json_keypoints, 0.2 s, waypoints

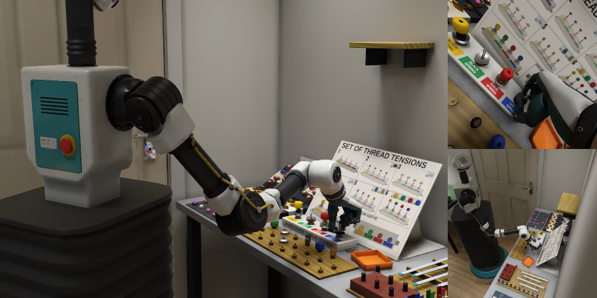R 557 -431 45, 0 0 -100, 97 -26 0, 14, tips 17 26 107, 17 66 108, 7 43 71, -10 40 63, -21 39 57. Base. Camera -954 -917 617, 85 49 -20, 50 -87 -1
{"arm": {"points": [557.2, -431.0, 165.2, 541.3, -426.3, 45.2, 573.7, -435.0, 45.2], "thumb": [17.5, 26.0, 106.6], "index": [17.3, 65.8, 107.9], "middle": [6.6, 43.3, 70.8], "ring": [-9.7, 40.3, 63.2], "little": [-21.5, 39.4, 57.0]}, "base": [0.0, 0.0, 0.000]}

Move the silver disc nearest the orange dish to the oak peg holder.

{"arm": {"points": [557.4, -431.5, 178.4, 542.2, -427.0, 58.4, 573.2, -435.4, 58.5], "thumb": [17.4, 26.6, 106.2], "index": [17.9, 64.9, 106.9], "middle": [6.1, 43.3, 71.2], "ring": [-10.2, 40.4, 63.4], "little": [-20.8, 39.3, 57.3]}, "base": [0.1, 0.0, 0.000]}
